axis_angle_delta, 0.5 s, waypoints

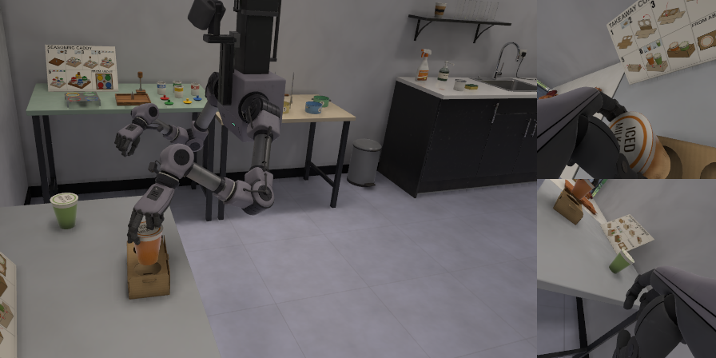R 473 -147 112, 34 14 -93, 61 72 33, 16, tips 15 25 108, 23 68 110, 5 44 75, -11 40 66, -27 37 60. L 528 566 180, 4 3 -100, -80 -59 -5, 80, tips 14 -1 125, 25 -98 126, 5 -92 126, -12 -42 56, -28 -40 51. Base. Camera 725 1643 855, -42 -81 -42, -90 42 9

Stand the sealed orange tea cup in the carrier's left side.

right position: 0.0 0.0 0.0; rotation: 0.62 0.78 0.00 0.2; gripper: 1.6; thumb: 0.0 0.0 0.0; index: 0.0 0.0 0.0; ring: 0.0 0.0 0.0; little: 0.0 0.0 0.0
left position: 0.0 0.0 -4.0; rotation: 0.62 0.00 -0.78 0.7; gripper: 6.4; thumb: 0.1 -1.1 0.1; index: 0.0 0.3 0.1; middle: 0.0 0.8 0.0; ring: 0.0 0.0 0.0; little: 0.0 0.1 0.0
base: 0.0 0.0 0.0
